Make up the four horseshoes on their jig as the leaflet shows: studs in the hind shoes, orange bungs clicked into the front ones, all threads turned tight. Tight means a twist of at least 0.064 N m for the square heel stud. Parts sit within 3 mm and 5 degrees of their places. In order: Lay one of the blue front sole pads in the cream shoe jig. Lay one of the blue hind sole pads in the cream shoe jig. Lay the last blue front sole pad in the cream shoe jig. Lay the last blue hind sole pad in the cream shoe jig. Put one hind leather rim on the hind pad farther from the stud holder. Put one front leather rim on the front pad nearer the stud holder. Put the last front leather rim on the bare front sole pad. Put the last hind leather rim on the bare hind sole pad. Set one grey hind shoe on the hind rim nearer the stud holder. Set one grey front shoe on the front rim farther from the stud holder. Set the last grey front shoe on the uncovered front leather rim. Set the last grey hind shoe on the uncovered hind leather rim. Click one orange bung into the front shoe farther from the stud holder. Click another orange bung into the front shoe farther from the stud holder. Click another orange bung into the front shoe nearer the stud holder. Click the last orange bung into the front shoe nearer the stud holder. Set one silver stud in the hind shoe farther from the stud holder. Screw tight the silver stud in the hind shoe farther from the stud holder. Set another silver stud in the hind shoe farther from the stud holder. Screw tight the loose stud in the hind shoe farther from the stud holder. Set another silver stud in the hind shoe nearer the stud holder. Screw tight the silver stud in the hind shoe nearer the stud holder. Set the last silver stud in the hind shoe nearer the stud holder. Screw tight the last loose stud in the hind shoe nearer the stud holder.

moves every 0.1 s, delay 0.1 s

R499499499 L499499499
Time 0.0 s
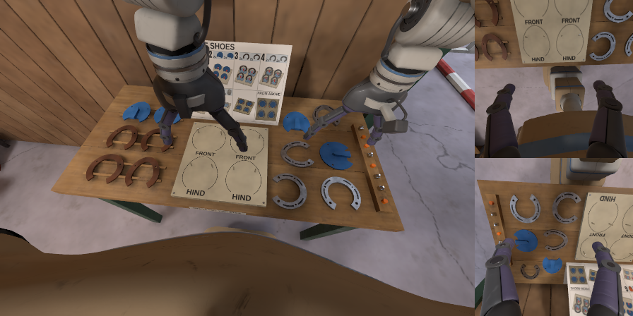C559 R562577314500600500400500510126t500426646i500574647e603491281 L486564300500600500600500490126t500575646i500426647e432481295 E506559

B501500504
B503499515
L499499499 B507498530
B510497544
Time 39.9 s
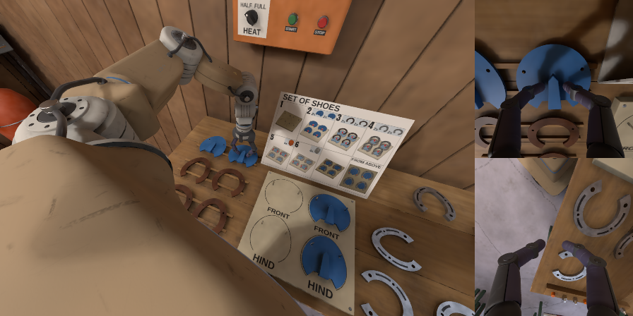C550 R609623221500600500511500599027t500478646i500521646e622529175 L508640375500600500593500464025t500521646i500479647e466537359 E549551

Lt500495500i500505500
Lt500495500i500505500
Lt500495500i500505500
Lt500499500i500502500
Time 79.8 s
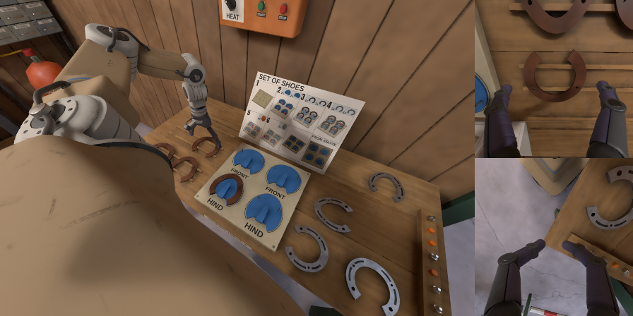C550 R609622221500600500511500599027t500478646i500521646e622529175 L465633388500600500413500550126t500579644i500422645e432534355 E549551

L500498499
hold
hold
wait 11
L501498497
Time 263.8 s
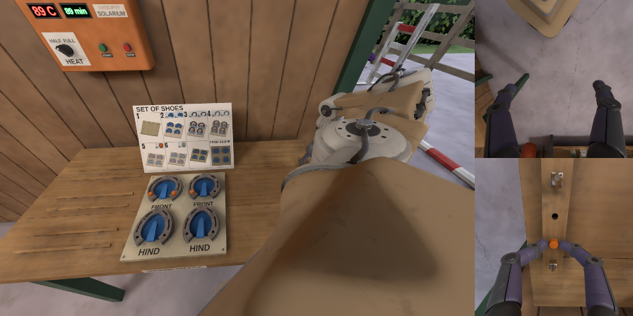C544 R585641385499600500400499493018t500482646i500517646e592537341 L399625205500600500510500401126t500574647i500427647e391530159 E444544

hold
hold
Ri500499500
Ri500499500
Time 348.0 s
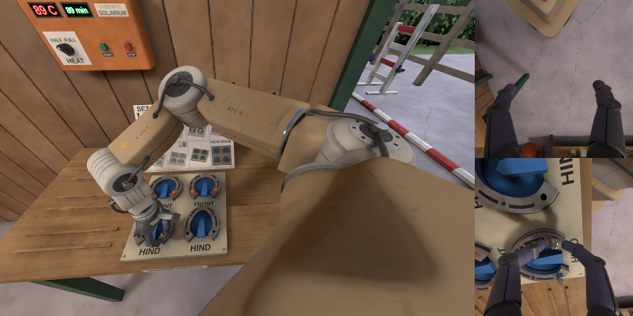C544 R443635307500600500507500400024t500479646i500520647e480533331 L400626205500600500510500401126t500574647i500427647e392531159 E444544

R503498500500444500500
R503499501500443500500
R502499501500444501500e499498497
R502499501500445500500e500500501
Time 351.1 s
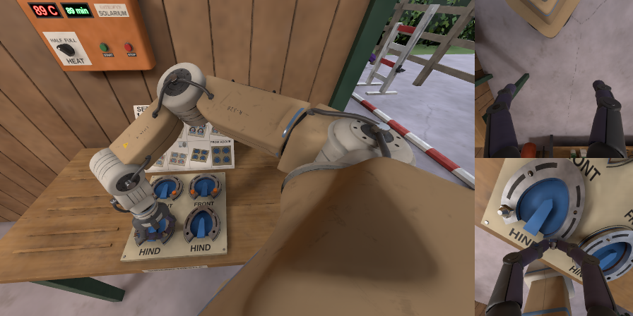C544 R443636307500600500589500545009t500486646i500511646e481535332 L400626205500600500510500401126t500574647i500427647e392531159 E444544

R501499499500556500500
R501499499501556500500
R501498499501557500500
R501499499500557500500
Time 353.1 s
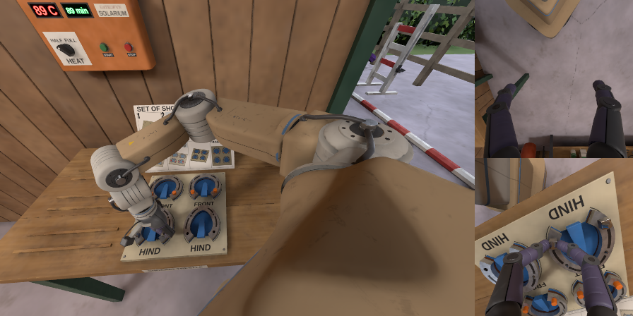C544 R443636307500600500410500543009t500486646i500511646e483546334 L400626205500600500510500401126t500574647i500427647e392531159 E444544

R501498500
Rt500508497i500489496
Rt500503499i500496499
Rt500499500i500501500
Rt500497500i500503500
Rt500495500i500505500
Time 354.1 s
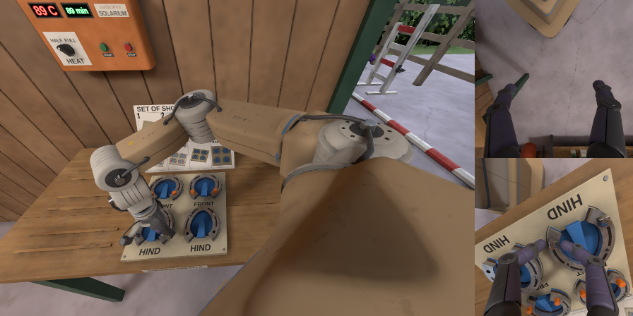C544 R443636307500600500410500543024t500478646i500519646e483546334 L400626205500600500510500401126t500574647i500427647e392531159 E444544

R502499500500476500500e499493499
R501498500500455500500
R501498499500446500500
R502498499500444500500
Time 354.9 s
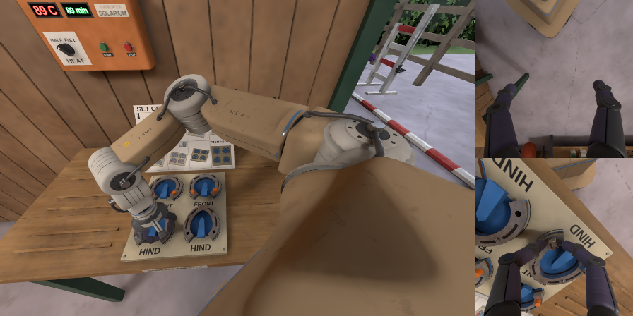C544 R443635307500600500444500417024t500479646i500520646e481537333 L400625205500600500510500401126t500574647i500427647e392531159 E444544

R503499499500443500500
R502499500500443500500e495487494
R502498501500443500500
R502498501500443500500
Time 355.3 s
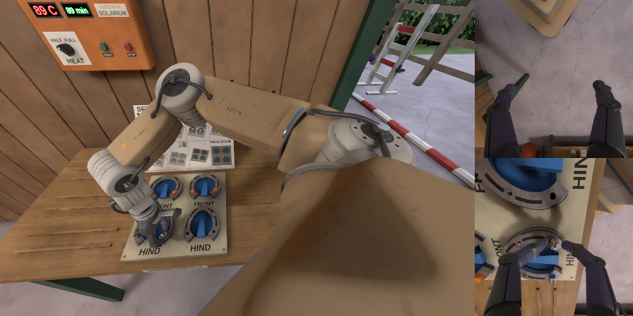C544 R443635307500600500527500404024t500479646i500520646e479531330 L400625205500600500510500401126t500574647i500427647e392531159 E444544

R502499501499445500500
R502499500499445500500e500500501
R502499501500445501500
R502499501500443501500e500501500
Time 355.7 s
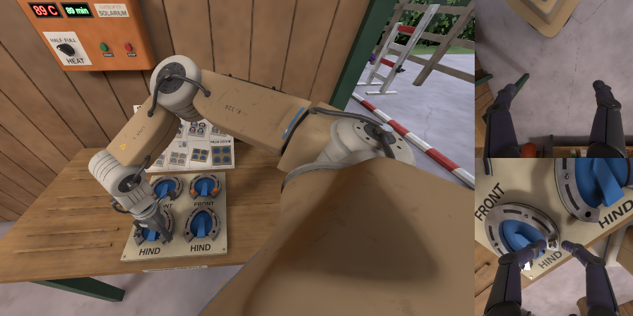C544 R443636307500600500590500456024t500479646i500520646e479529329 L400626205500600500510500401126t500574647i500427647e392531159 E444544

R502498500500442500500e500502501
R502499501500443500500
R501499501500443500500e499500499
R501498501500443500500e500504500
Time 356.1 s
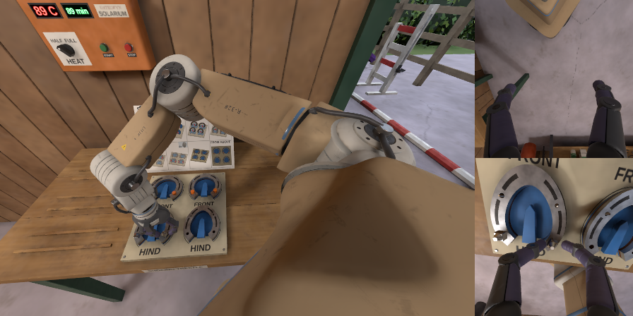C544 R443636307500600500592500540024t500479646i500520646e479530329 L400626205500600500510500401126t500574647i500427647e392531159 E444544

R501499501500444500500e500503501
R501500500500448501500e500504500
R501499500500467501500
hold
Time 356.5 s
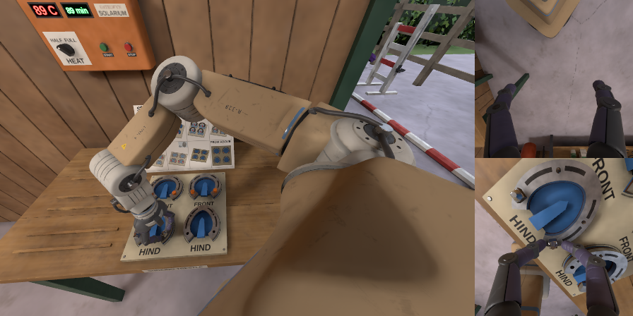C544 R443636307500600500544500590024t500479646i500520646e479530330 L400625205500600500510500401126t500574647i500427647e392531159 E444544

hold
R502499500500500500500
Rt500505500i500495500
hold
Rt500505500
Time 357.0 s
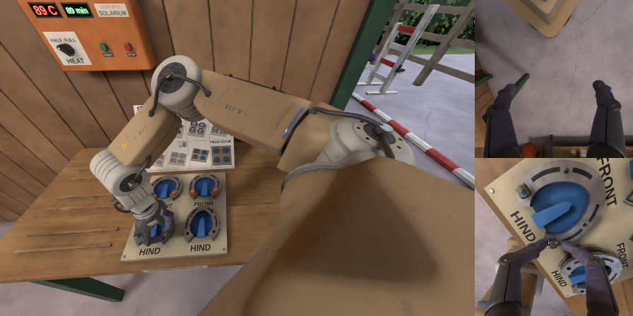C544 R443636307500600500543500590018t500483646i500517647e479530330 L400625205500600500510500401126t500574647i500427647e392531159 E444544

Rt500505500i500495500
Rt500501500i500495500
Rt500499500i500495500
Ri500495500
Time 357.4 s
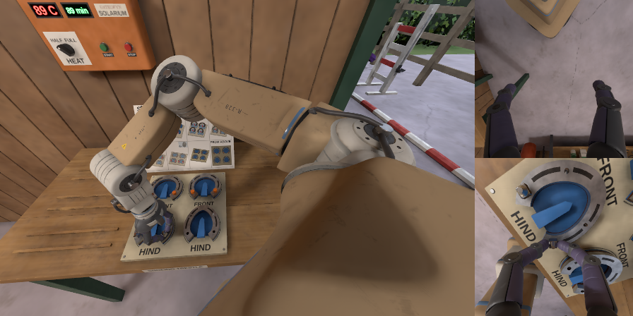C544 R443636307500600500543500590012t500484647i500513647e479530330 L400626205500600500510500401126t500574647i500427647e392531159 E444544

Rt500506498i500496498
R501499500t500511496i500492496
Rt500514495i500486493
R501499501500504500500
R502499501500523500500i500485493
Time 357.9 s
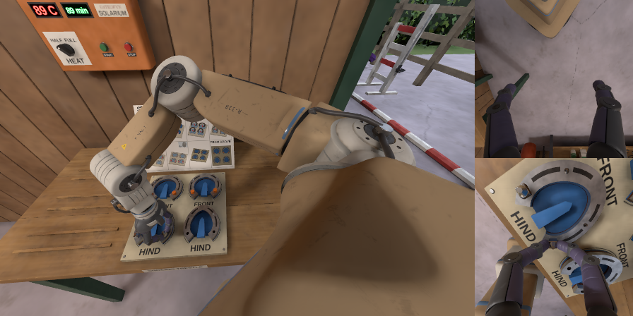C544 R443636307500600500543500590009t500486646i500511646e479530330 L400626205500600500510500401126t500574647i500427647e392531159 E444544

R502499501500544500500
R502499500500553500500
R502499500500554500500
R502499500500554500500
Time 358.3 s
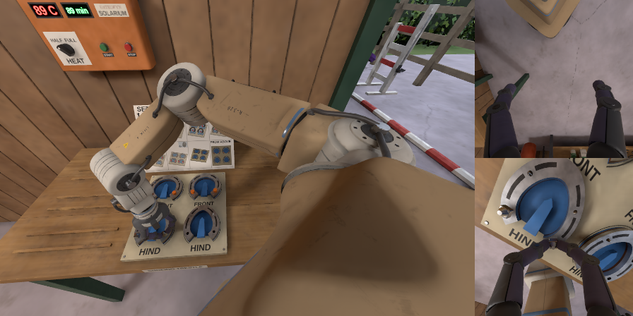C544 R443636307500600500584500554009t500486646i500511646e480534332 L400625205500600500510500401126t500574647i500427647e392531159 E444544

R502499500500556500500
R502499499500555500500
R501499499500556500500
R501499499500554500500
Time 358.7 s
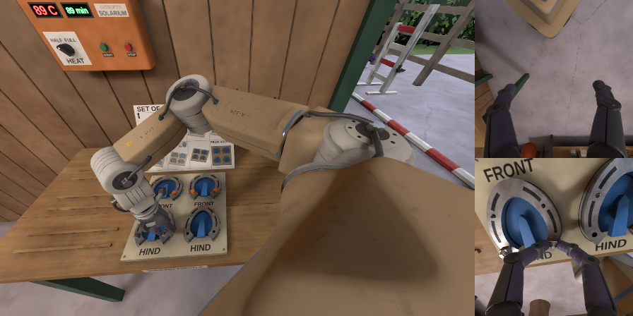C544 R443636307500600500594500465009t500486646i500511646e482541334 L400625205500600500510500401126t500574647i500427647e392531159 E444544

R501499499500555500500e500508499
R501499499500555500500e500501499
R501499499500556500500
R501498499500555500500e497501497
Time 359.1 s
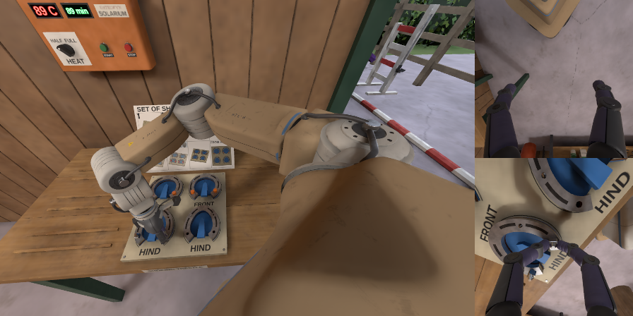C544 R443636307500600500536500407009t500486646i500511646e483544334 L400626205500600500510500401126t500574647i500427647e392531159 E444544

R501499500500555500500e497498497
R501499500500555500500e497499497
R501498500500554500500e500502499
R501499500500555500500e500501499
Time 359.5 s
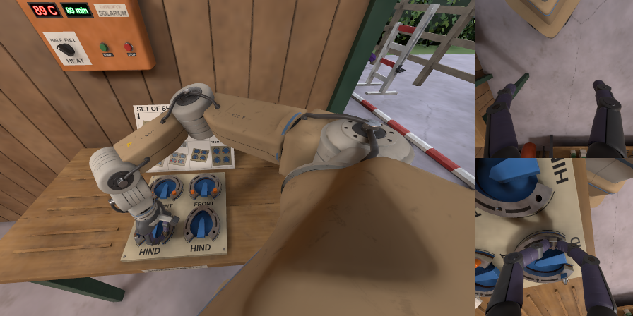C544 R443636307500600500456500410009t500486646i500511646e482543334 L400626205500600500510500401126t500574647i500427647e392531159 E444544

R501499500500556501500e500501500
R501498500500556501500e501501501
R501499500500555500500e500499499
R501499501500555500500e500500499
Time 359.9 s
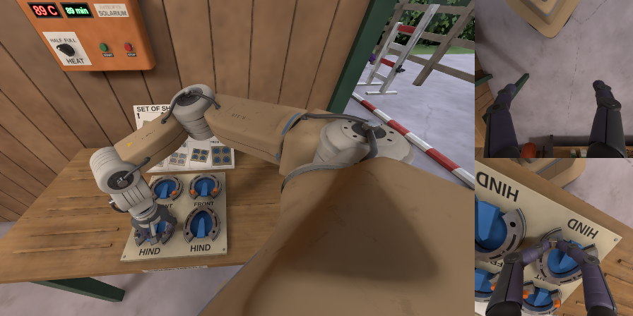C544 R443636307500600500404500473009t500486646i500511646e482543334 L400625205500600500510500401126t500574647i500427647e392531159 E444544

R501498501500551500500
R501499501500533500500
R502499501
R502499500500502501500
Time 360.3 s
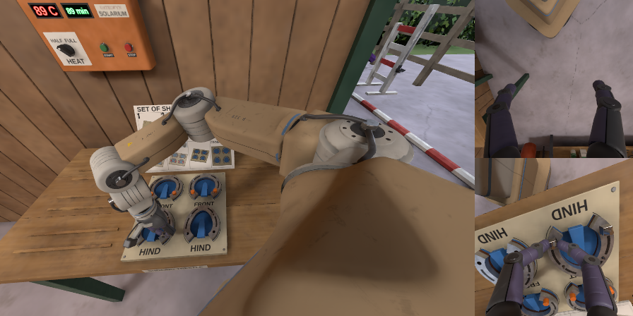C544 R443636307501600500405501531010t500486646i500512646e483545334 L400626205500600500510500401126t500574647i500427647e392531159 E444544

hold
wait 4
R502498501t500506498i500492497
Rt500499500i500499500
Rt500498500i500502500
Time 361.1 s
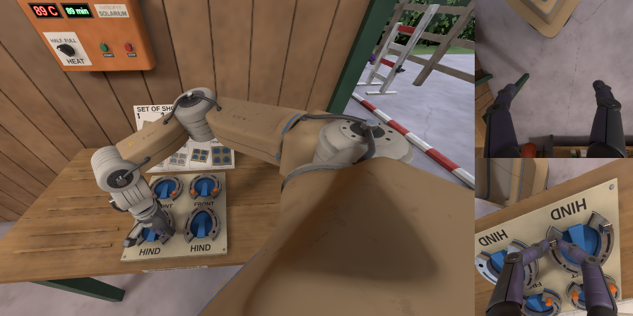C544 R443636307500600500405500531012t500485646i500514647e483545335 L400626205500600500510500401126t500574647i500427647e392531159 E444544

Rt500496500i500504500
Rt500493500i500507500
Ri500507500
Ri500505500
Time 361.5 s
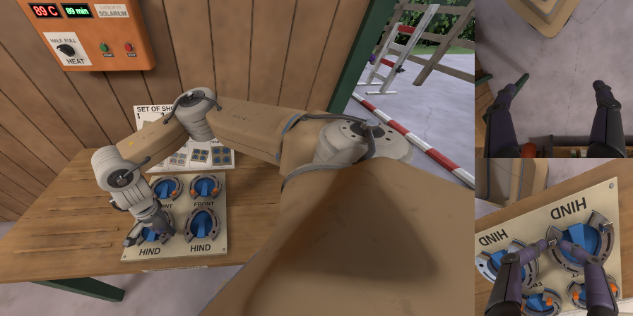C544 R443636307500600500405500532025t500478646i500520647e483545335 L400626205500600500510500401126t500574647i500427647e392531159 E444544

R501497499t500502500i500499500
R501489500
R504482501e499483502
R515484507500499500500e507480511
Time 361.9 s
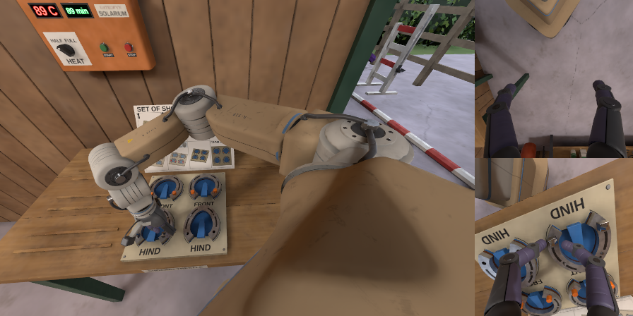C544 R443632307500600500405500532023t500480646i500519647e483541335 L400626205500600500510500401126t500574647i500427647e392531159 E444544

R528490515500498500500e517487521
R541495522500497500500
R549498526500496500500
R552499527500495499500
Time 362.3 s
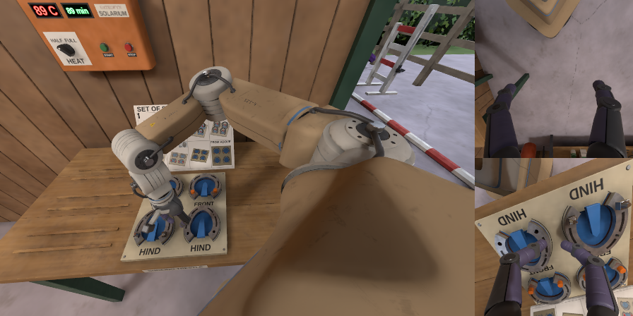C544 R459630316499600500404499528022t500480646i500519647e496538348 L400626205500600500510500401126t500574647i500427647e392531159 E444544

R552499527500496499500
R553499527500496499500
R553499527500496499500
R552499527500496499500e554496517
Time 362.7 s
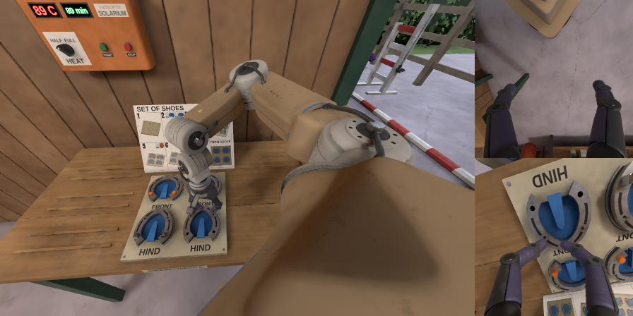C544 R481629328499600500402499521022t500480646i500519647e517538360 L399626205500600500510500401126t500574647i500427647e392531159 E444544

R553499528500495499500
R552499527500495500500
R553499527500496500500
R554499525500496499500
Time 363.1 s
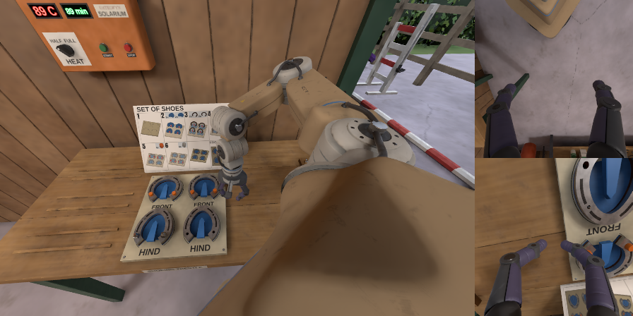C544 R504630340499600500401499514022t500480646i500519647e546538363 L399626205500600500510500401126t500574647i500427647e392531159 E444544

R554499524500496499500
R553499521500496499500
R555499518500496500500
R557499514501495500500
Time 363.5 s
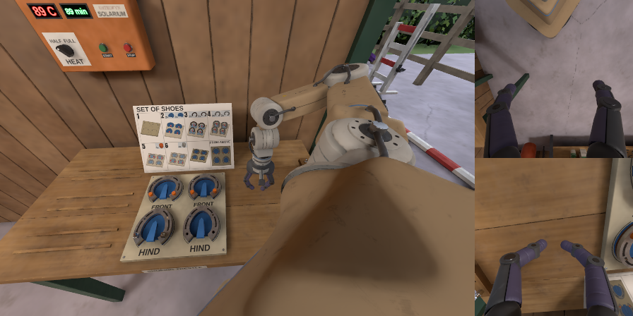C544 R527630350499600499400499508022t500480646i500519647e576539354 L399626205500600500510500401126t500574647i500427647e391531159 E444544

R558499511501495499500
R558499510500496499500e543491463 Le500500500
R557499510500496499500e533485465
R557498511501495499500e529488465
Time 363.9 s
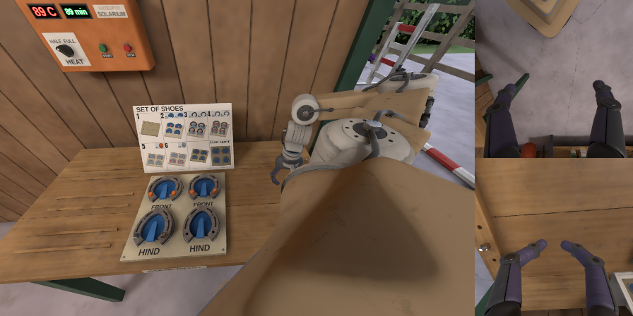C544 R552630356500600499400500502022t500480646i500519647e596536337 L399625205500600500510500401126t500574647i500427647e391531159 E444544

R558498511501495500500e526492464
R556499509501496500500e518494470
R553499508501496499500
R544501507501496499500
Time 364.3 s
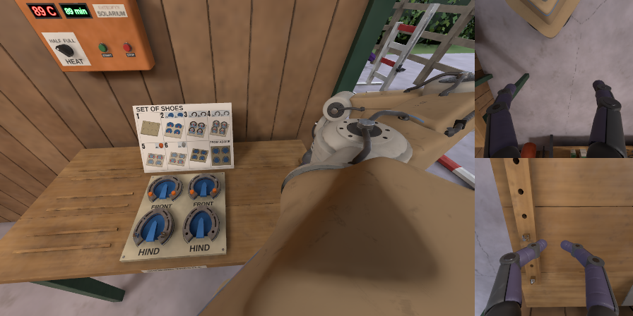C544 R577629361500600500400500495022t500480646i500519647e604532324 L399625205500600500510500401126t500574647i500427647e391531159 E444544

R533505506
R519509503500498500500
R508511500
R502507499
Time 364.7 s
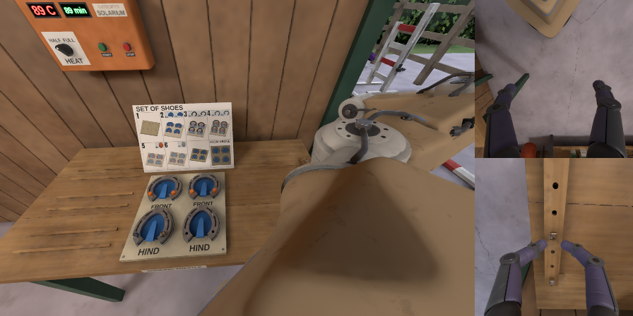C544 R586633362499600499400499492022t500480646i500519647e605533322 L399625205500600500510500401126t500574647i500427647e391531159 E444544

hold
hold
hold
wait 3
R499498498
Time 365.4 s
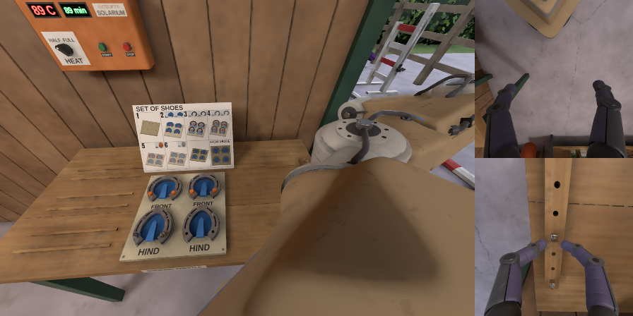C544 R587634363500600500400500492022t500480646i500519647e605533322 L399625205500600500510500401126t500574647i500427647e391531159 E444544

hold
hold
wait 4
R500503498501502500500
R500508498501503499500
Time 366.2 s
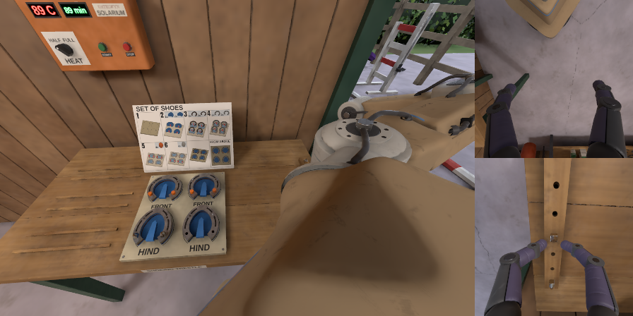C544 R586634362500600500400500493022t500480646i500519647e605533322 L399625205500600500510500401126t500574647i500427647e391531159 E444544

R501511498
R500510499500501500500
R500507499
R500504499
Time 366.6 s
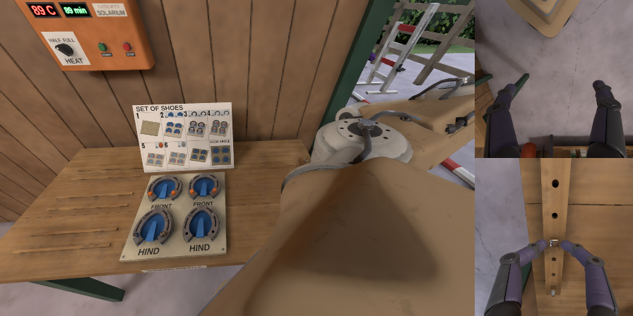C544 R586639362500600500400500495022t500480646i500519647e604535324 L399625205500600500510500401126t500574647i500427647e391531159 E444544

hold
hold
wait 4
Rt500506500i500495500
hold
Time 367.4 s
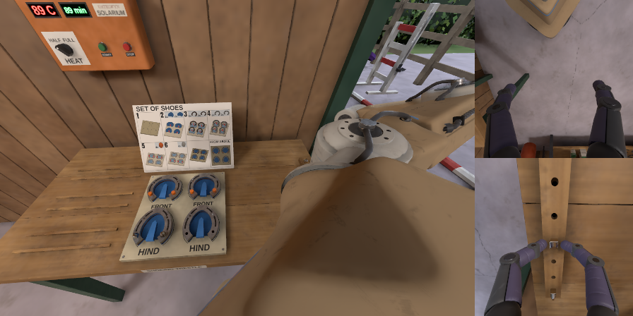C544 R586640362500600500400500495022t500481646i500519647e604536324 L399625205500600500510500401126t500574647i500427647e391531159 E444544

Rt500506500i500494500
Rt500506500i500494500
Rt500502499i500498499
Rt500505498i500492497
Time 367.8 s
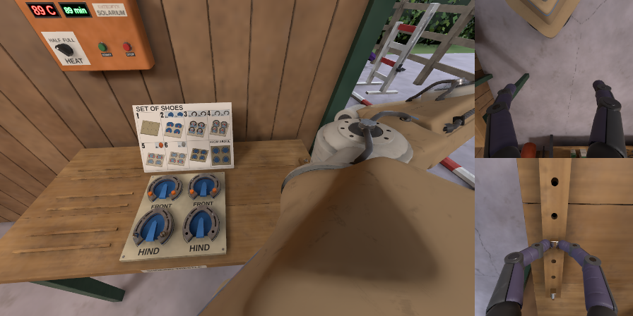C544 R586640362500600500400500495011t500487647i500514647e604536324 L399625205500600500510500401126t500574647i500427647e391531159 E444544

Rt500509496i500486494
Rt500511495i500483493
R500499499t500511495i500484493
Rt500512495i500483493
hold
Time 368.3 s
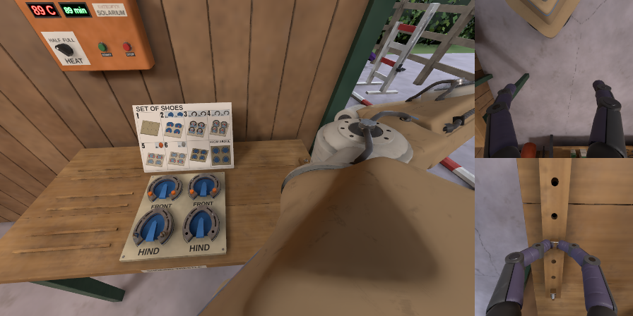C544 R586640362500600500400500495009t500488646i500513647e604536324 L399625205500600500510500401126t500574647i500427647e391531159 E444544

hold
R501487499
R499475498500499500500e504491492
R488470496500489500500e502490495
R475472494500476500500e499489501
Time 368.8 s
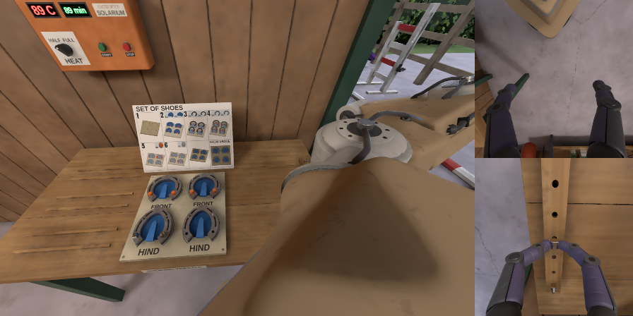C544 R585634362500600500400500493009t500488646i500513647e605533322 L399625205500600500510500401126t500574647i500427647e391531159 E444544

R461481492500461500500e494491511
R451493491500451500500e488498522
R447498490499448500500e482503530
R447499489499447500500e478507533
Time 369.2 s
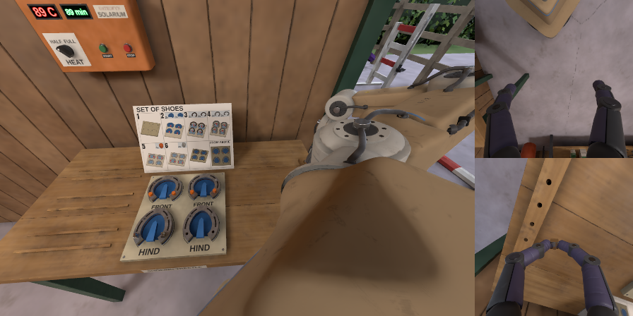C544 R570628359501600501418501443009t500488646i500513647e603531327 L399626206500600500510500401126t500574647i500427647e391531159 E444544

R446499489500446500500
R446499489500447501500
R446499488499446501500
R446498489500447500500
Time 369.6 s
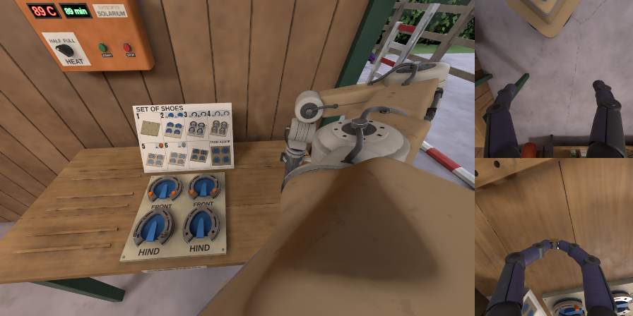C544 R543628354500600500496500400009t500488646i500513647e587535346 L399625205500600500510500401126t500574647i500427647e391531159 E444544

R447498488500448500500
R447499486500447500500
R448499481500446501500
R449499477500446501500e439507520
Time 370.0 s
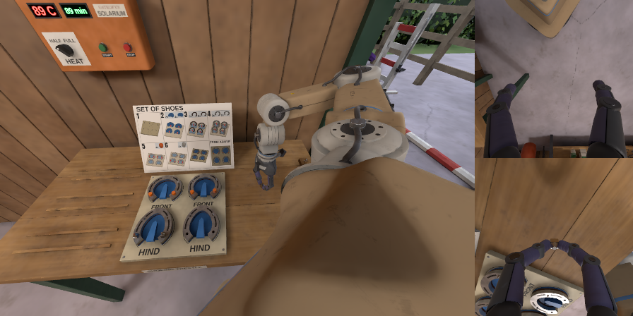C544 R520628349500600500570500428009t500488646i500513647e565542359 L399625205500600500510500401126t500574647i500427647e391531159 E444544

R452499472500446500500e432495516
R453498470500446500500e427483510
R456498468500447500500e429481502
R456498467500446500500e431486493
